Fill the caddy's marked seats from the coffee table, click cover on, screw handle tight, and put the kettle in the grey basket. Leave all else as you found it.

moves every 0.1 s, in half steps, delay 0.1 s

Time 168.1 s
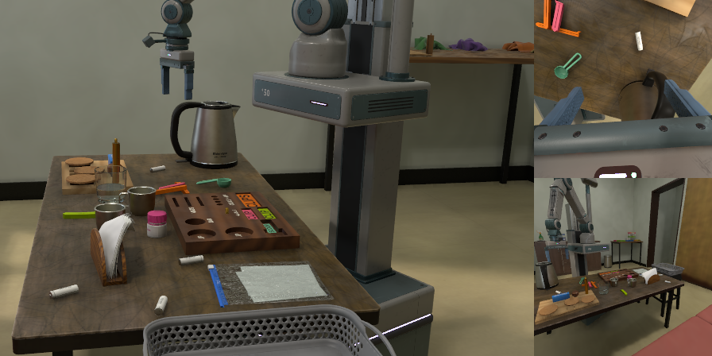C515 R439575738500600500437500578110e479439723

hold
R497500488500502500500
R489500471500504500500
R478500442500508500500
R464500409500512500500
R457500384500514500500
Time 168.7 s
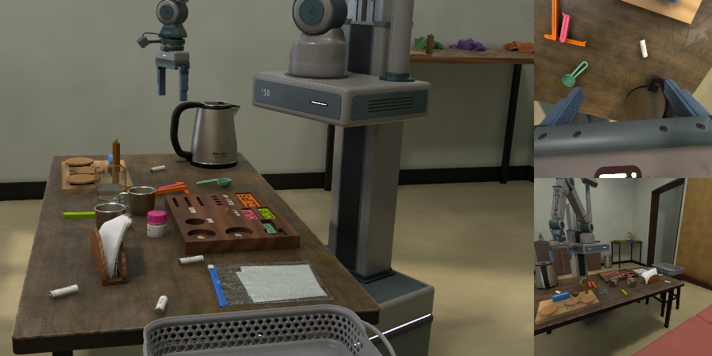C515 R435575727500600500442500581110e476439715

R455500376500516500500
R452500374500518500500
R452500372500518500460
R452500372500516500460
R452500374498516500460
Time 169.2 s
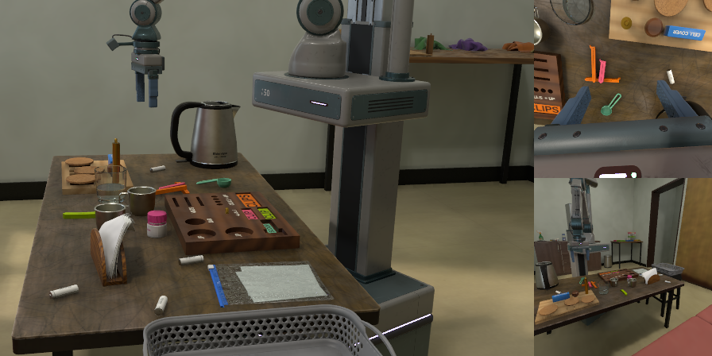C515 R423575697500600500454500589074e470441697

R452500374498516500460
R452498374500516500500
R452500372500516500500
R452500374500518502500
R453512376498518502500
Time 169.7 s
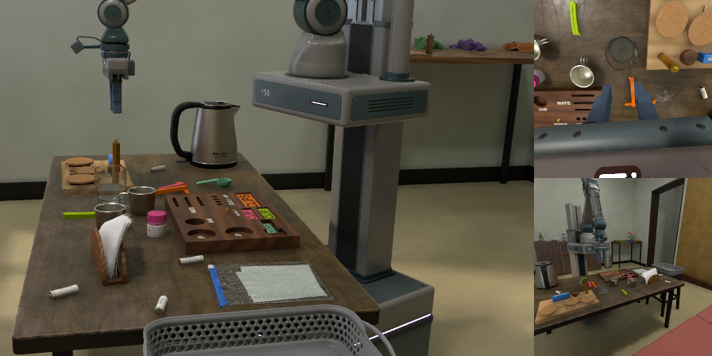C515 R410575664501600500468500595030e465447675

R455528380498516500500
R458554390500514500500
R463574399500512500500
R472588425500510502500
R481596458498506502500
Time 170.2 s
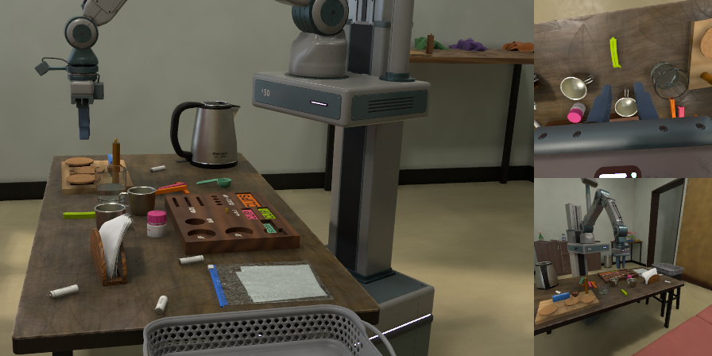C515 R399588634501600500481500598030e459465656

R490596483
R498594496
R500578500
R500554502500500500500
R498528500
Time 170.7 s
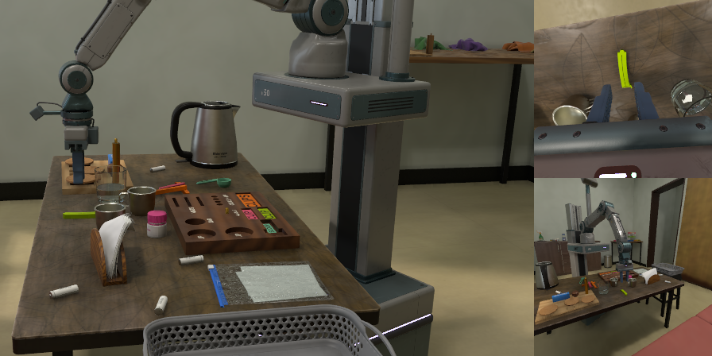C515 R397611631500600500483500599030e452485650

hold
R500500500
hold
hold
R500506500
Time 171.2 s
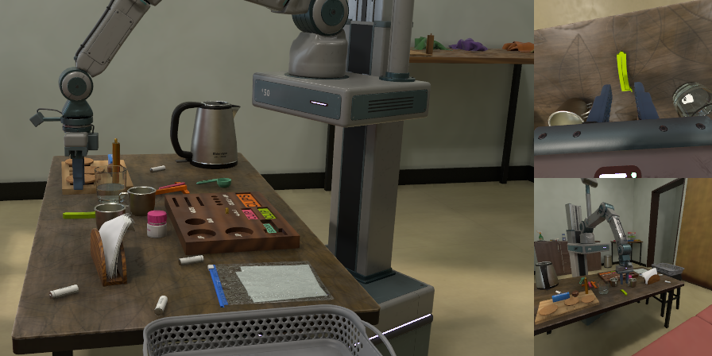C515 R397613631500600500483500599030e452488650

R500516500
R500534500
R500552500500498500500
R500560502500496500500
R498558502
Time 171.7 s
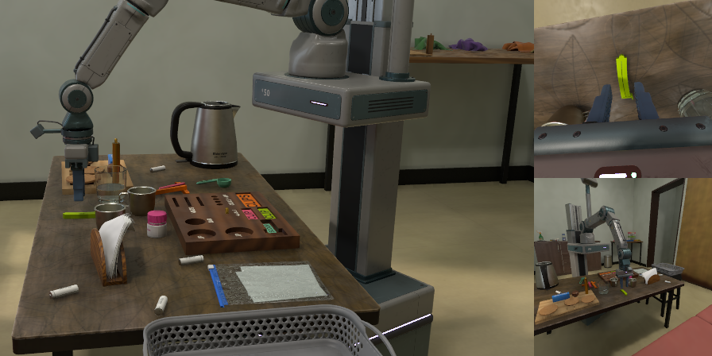C515 R397623631500600500482500598030e450497650

R498544500
R500526500
R500510500
hold
hold
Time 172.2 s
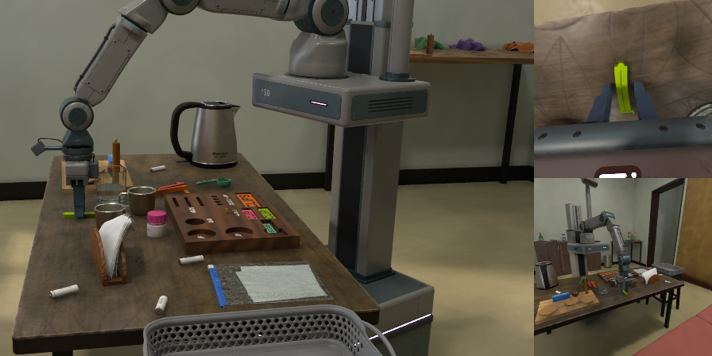C515 R397630631500600500481500598030e449503650

R500500500500500500480
hold
hold
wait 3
R500474500
R500446500
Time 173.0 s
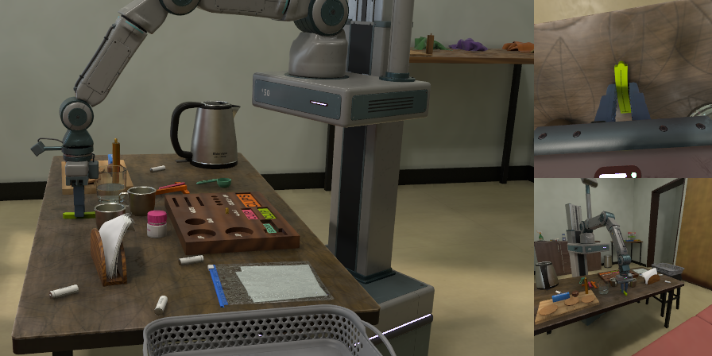C515 R397630631500600500481500598016e449501650

R502420500500498500500
R512412501500494500500
R536414500500484500500
R566428499500472500500
R598456498500458500500
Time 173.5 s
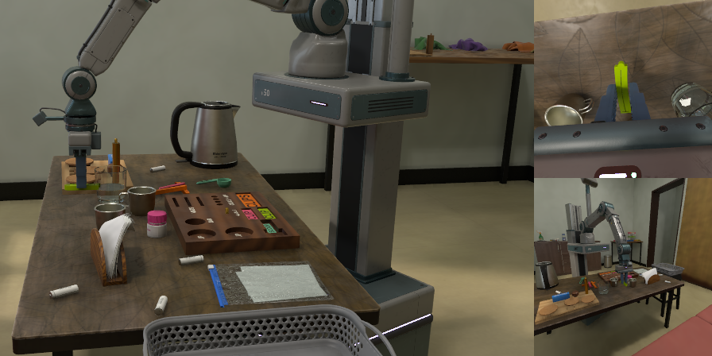C515 R400611631500600500476500597016e453484651

R620480497502448500500
R631496498502444498500
R631500498502444498500
R631500500500444500500
R633500498500442500500
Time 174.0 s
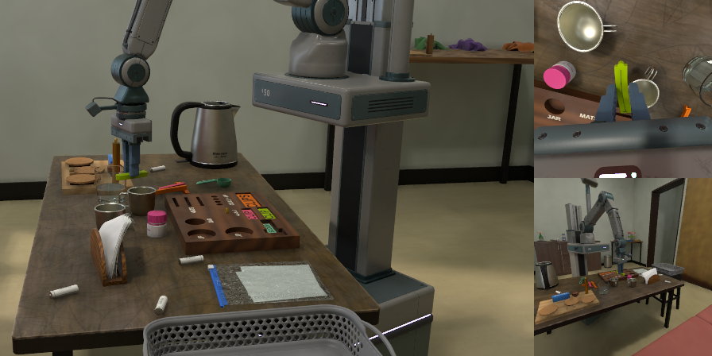C515 R431605630500600500436500577017e462466649

R633504498500442498500
R633508498502444498500
R631516498502444500500
R629524498500444500500
R629532498500444500500
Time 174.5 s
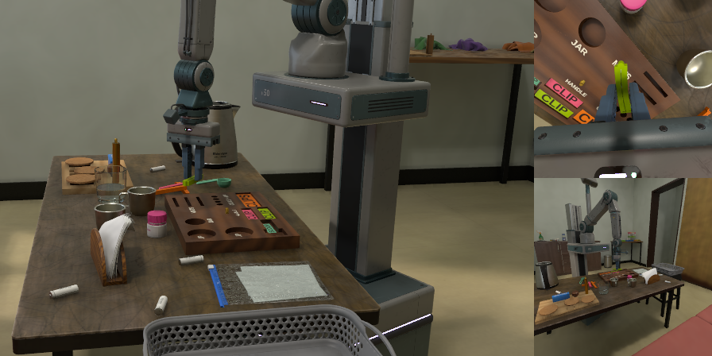C515 R466606629500600500406500533017e475460638

R627536499500446500500
R624536497500448500500
R614534498500452500500
R586524499500462500500
R554516500500476500500
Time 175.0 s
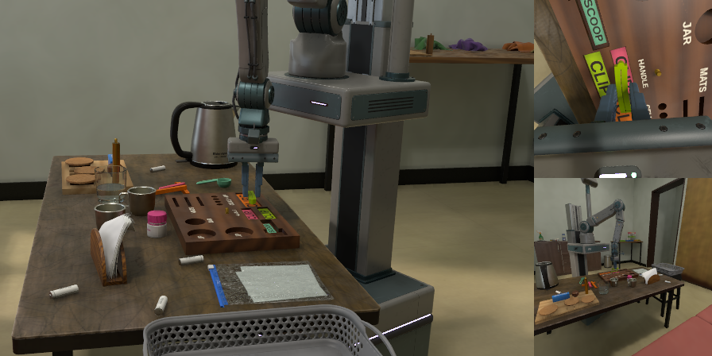C515 R498615628500600500401500485017e498469615

R526508501500488500500
hold
hold
hold
hold
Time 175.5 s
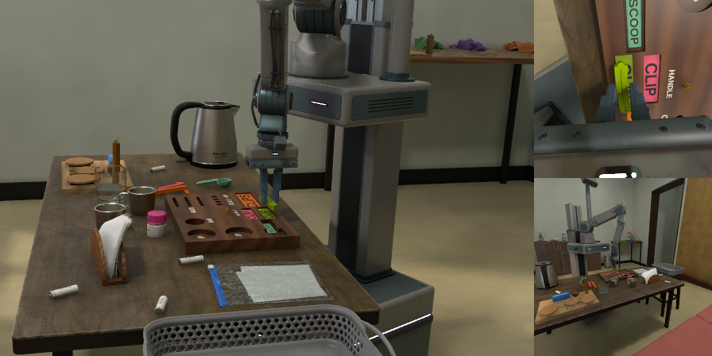C515 R506617628499600500404499473016e507472610

R498510500
R498520500
R498526500502500500500
R498524500
R498518500
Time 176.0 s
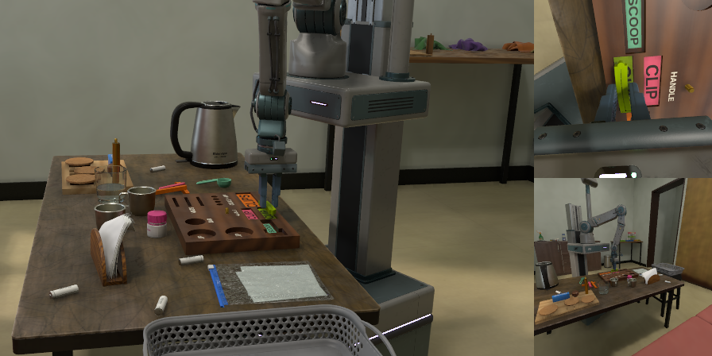C515 R505622628500600501404500473016e506477608

R498512500
R500506500
R500506500500502500500
hold
hold
R500506500500502500510
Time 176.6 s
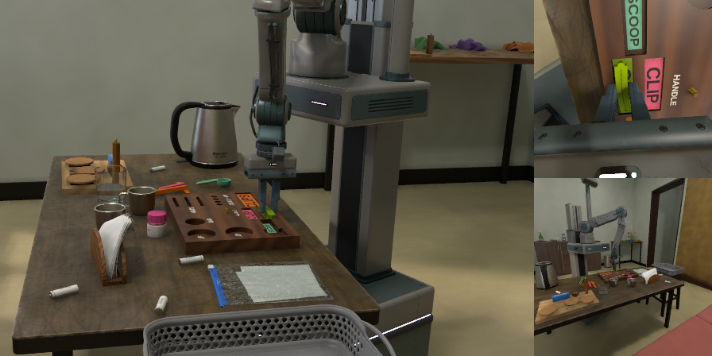C515 R505623628500600501404500474016e506478608

R500506500500500500504
hold
hold
R500502500500502500500
hold
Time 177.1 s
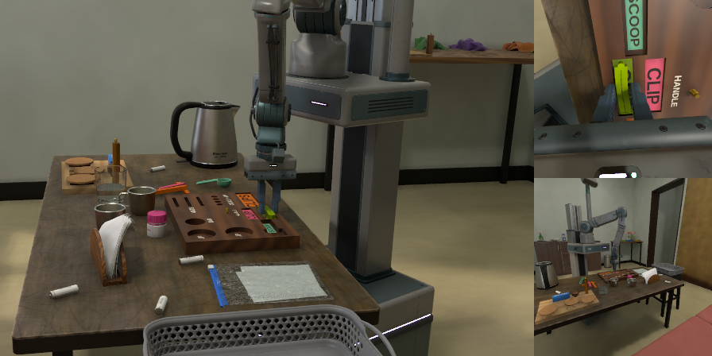C515 R505624628500600501404500474020e505479607

hold
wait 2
R498466502
R494436505
R476440521502506500500
R454464539506512501507
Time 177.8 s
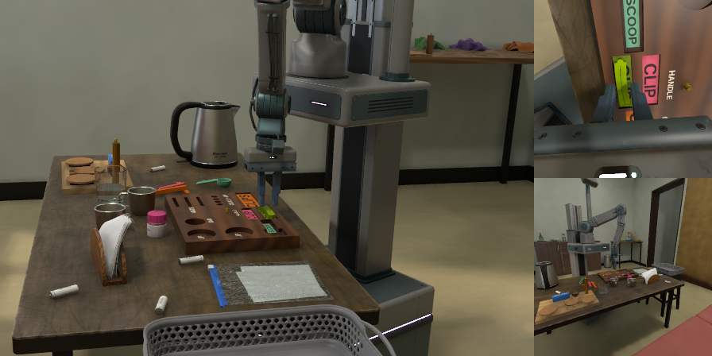C515 R505617628500600501403500474020e506472610

R428484564508520501500
R410494582510526501500
R402500595512528501500
R404500599512528501500
R408500602512528501500
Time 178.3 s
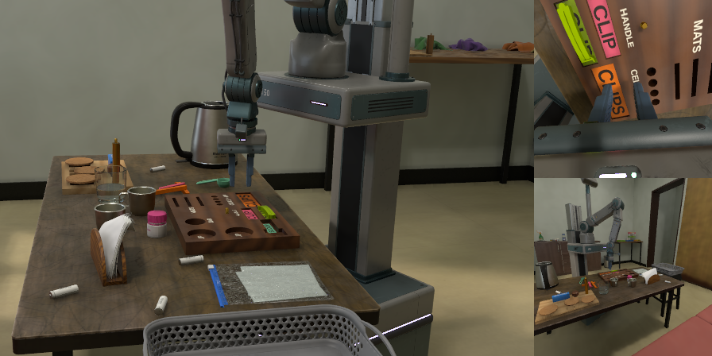C515 R484612649500600509400500495027e481467627

R411500604512528501500
R415500606510528501500
R417498609510528499500
R419500609512528499500
R421500609512526499500
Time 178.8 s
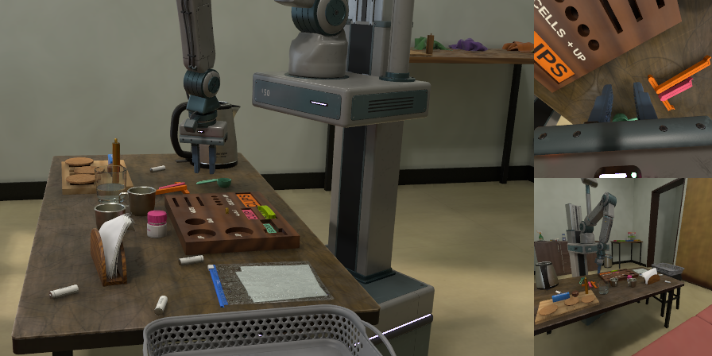C515 R463612674504598518402501518027e462468647

R425504611512526497500
R426508615512528497500
R428512614512528497500
R430512614512528495500
R432512614510528495500
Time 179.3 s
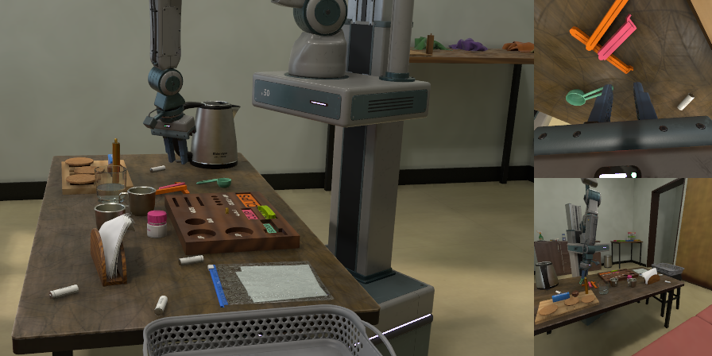C515 R442614707514595527411500545027e447473682

R434512614510528495500
R435512610510526495500
R440512601508524495500
R456508577506518497500
R473504551506512497500
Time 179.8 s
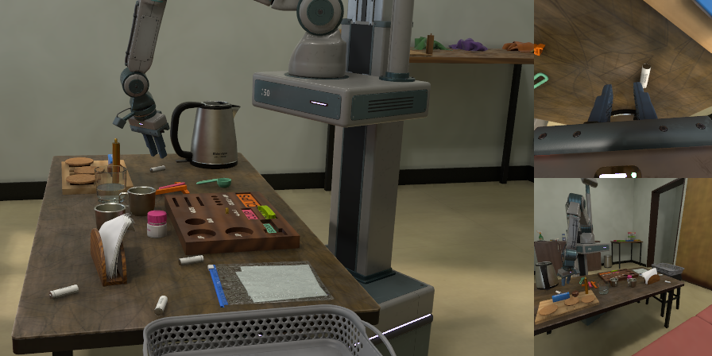C515 R427617733525592529423501564027e444482701

R486502524
hold
hold
hold
R504516504
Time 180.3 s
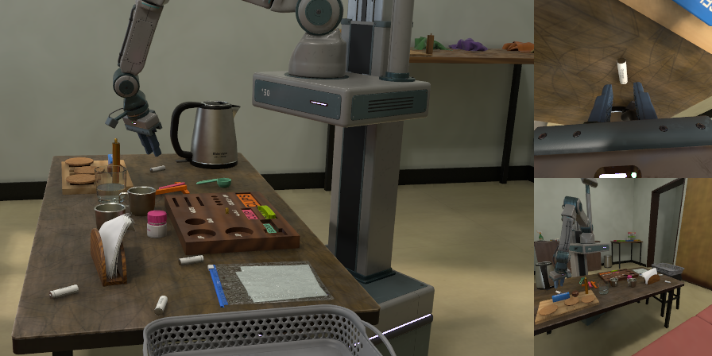C515 R423618740528591530426500568027e443486705

R509532511
R514550517
R516554516
R513544513
R507524507
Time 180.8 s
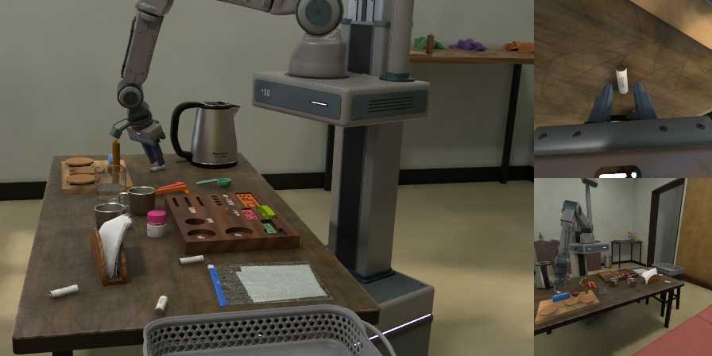C515 R426628744528591530426500568027e441495708

hold
R502502500
hold
R500500500500502500479
hold
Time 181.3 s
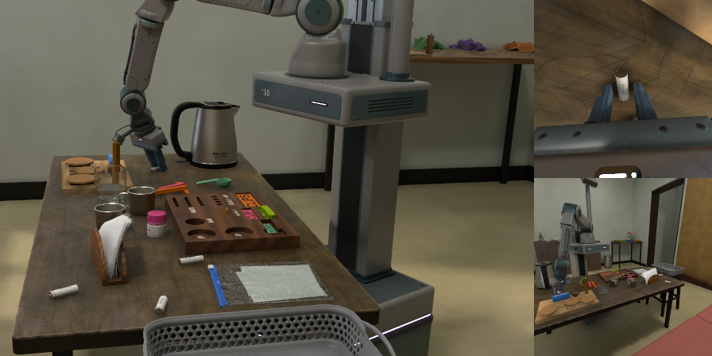C515 R427630744528591530427500568026e441496708

hold
hold
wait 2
R501474494500510500500
R504450485500526500500
R505450471500550500500
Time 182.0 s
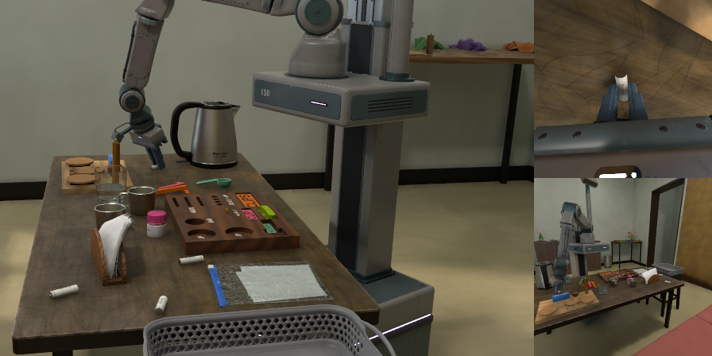C515 R427627743529591528430500572013e441494708

R508470461498568500500
R507504457498574500500
R506530461500566500500
R503542472500546500500
R500534486500524500500
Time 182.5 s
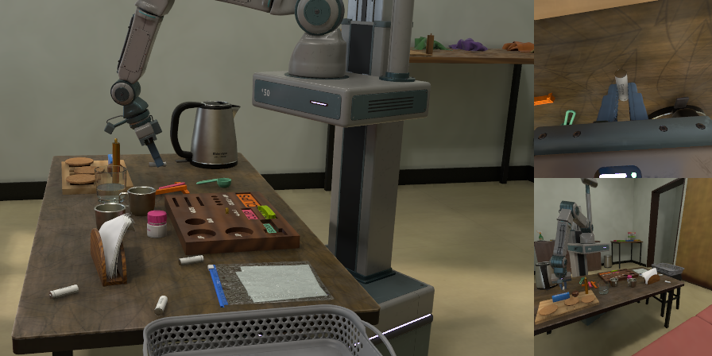C515 R428626734540591508480500598013e442493711

R502522496498510500500
R500514498500502500515
hold
R500502500
hold
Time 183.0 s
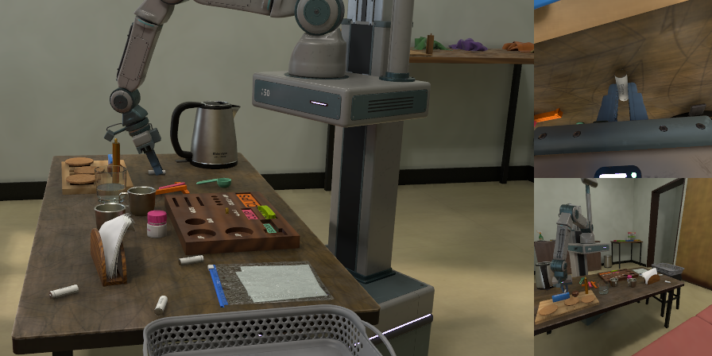C515 R428630732540591505487500599013e441498712

hold
hold
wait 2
R504478500497500510500
R506460501496500521500
R508460503494500539500
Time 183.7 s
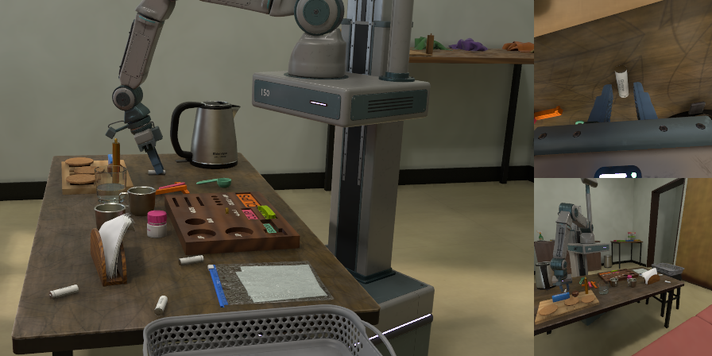C515 R429628733536593504487500599028e442495713

R512476503493500551500
R514480502492500561500
R514480502491500563504
R515482504491500563500
R513486505492500559500
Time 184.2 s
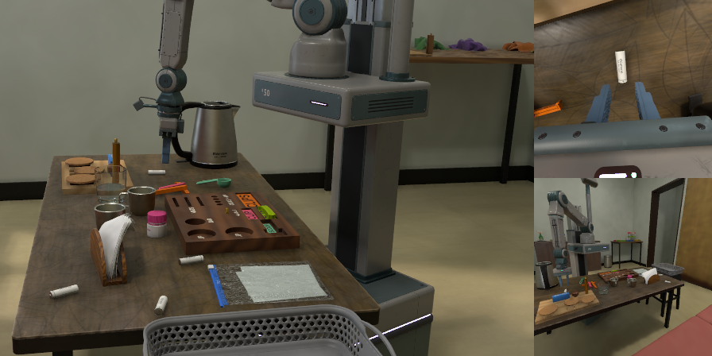C515 R433621733481598498487500599032e457476736

R508492501493500547500
R504496500495500531500
R502498500498500514500
hold
hold
